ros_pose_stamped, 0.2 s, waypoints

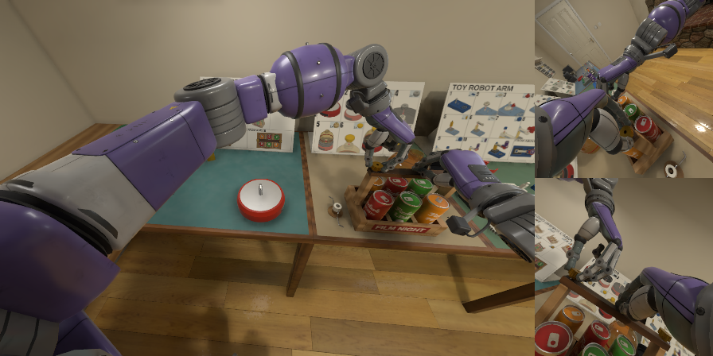R 644 -134 189, 63 28 -72, 66 31 69, 0, tips 16 51 121, 25 55 126, 6 55 126, -10 42 59. L 605 -34 202, -1 -1 -100, -19 98 -1, 19, tips 15 -28 125, 24 -62 126, 6 -62 126, -10 -42 56. Base. Head 29 44. Camera 172 40 482, 63 35 -69, 49 -87 0
right_pose: {position: {x: 0.6442, y: -0.1339, z: 0.1888}, orientation: {x: 0.501, y: 0.782, z: 0.310, w: 0.204}}
right_gripper: {position: 0.0000}
right_thumb: {thumb_x: 0.0159, thumb_y: 0.0514, thumb_z: 0.1208}
right_index: {index_x: 0.0248, index_y: 0.0551, index_z: 0.1262}
right_middle: {middle_x: 0.0061, middle_y: 0.0546, middle_z: 0.1256}
right_ring: {ring_x: -0.0100, ring_y: 0.0421, ring_z: 0.0588}
left_pose: {position: {x: 0.6047, y: -0.0341, z: 0.2022}, orientation: {x: 0.095, y: -0.995, z: 0.007, w: 0.003}}
left_gripper: {position: 0.0187}
left_thumb: {thumb_x: 0.0146, thumb_y: -0.0283, thumb_z: 0.1246}
left_index: {index_x: 0.0243, index_y: -0.0617, index_z: 0.1259}
left_middle: {middle_x: 0.0061, middle_y: -0.0623, middle_z: 0.1255}
left_ring: {ring_x: -0.0100, ring_y: -0.0424, ring_z: 0.0564}
base: {forward: 0.0000, left: 0.0000, turn_left: 0.000}
head: {pan: 0.507, tilt: 0.766}

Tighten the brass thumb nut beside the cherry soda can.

right_pose: {position: {x: 0.6457, y: -0.1330, z: 0.1747}, orientation: {x: 0.505, y: 0.785, z: 0.301, w: 0.196}}
right_thumb: {thumb_x: 0.0157, thumb_y: 0.0488, thumb_z: 0.1220}
right_index: {index_x: 0.0236, index_y: 0.0500, index_z: 0.1248}
right_middle: {middle_x: 0.0058, middle_y: 0.0484, middle_z: 0.1236}
right_ring: {ring_x: -0.0100, ring_y: 0.0421, ring_z: 0.0589}
left_pose: {position: {x: 0.6056, y: -0.0348, z: 0.1994}, orientation: {x: 0.062, y: -0.998, z: 0.007, w: 0.004}}
left_gripper: {position: 0.0211}
left_thumb: {thumb_x: 0.0146, thumb_y: -0.0273, thumb_z: 0.1245}
left_index: {index_x: 0.0242, index_y: -0.0641, index_z: 0.1259}
left_middle: {middle_x: 0.0061, middle_y: -0.0635, middle_z: 0.1253}
left_ring: {ring_x: -0.0099, ring_y: -0.0421, ring_z: 0.0564}
base: {forward: 0.0001, left: -0.0001, turn_left: 0.000}
